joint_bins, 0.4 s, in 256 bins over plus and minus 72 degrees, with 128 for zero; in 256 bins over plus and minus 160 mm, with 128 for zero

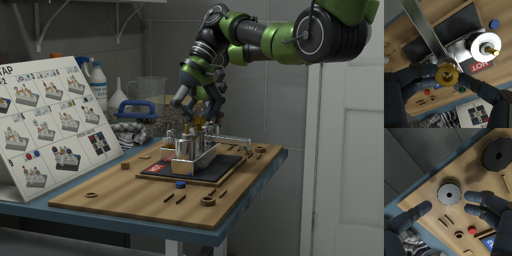R joints 3 7 79 -22 -51 -144, 565 -279 51, 0 0 -100, -86 51 0, 49, tips 0 -34 131, 12 33 132, -12 33 132. L joints -38 11 87 -40 -99 -92, 478 -2 131, -1 -1 -100, 56 83 -1, 29, tips 0 23 129, 12 -23 130, -12 -23 131. Torso joints 821. Base. Camera 52 1174 379, 34 -92 -21, -94 -35 0

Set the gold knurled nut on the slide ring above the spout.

128 128 128 128 128 128 100 128 128 128 128 128 128 128 128 128 128 128 126 128 130 129 29 128 128 128 128 128 128 128 128 128 128 128 128 128
